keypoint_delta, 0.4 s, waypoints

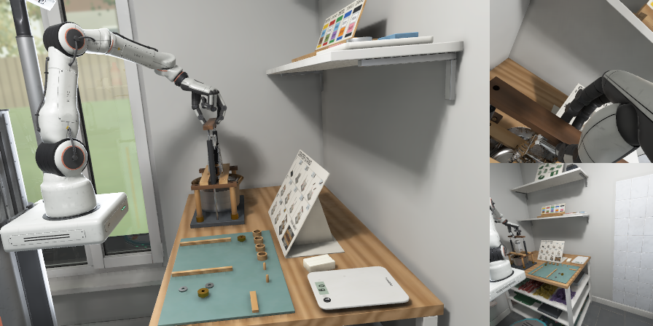R -153 147 1542, 11 99 0, 99 -11 0, 32, tips 21 39 177, 34 91 179, 9 92 177, -15 61 79, -31 59 72. Base. Camera 554, -2 21 98, 100 8 0

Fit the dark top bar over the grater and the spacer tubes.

R502504499516499501486502501t505537487i496478493m499486494r500500500l501500500 B500500500
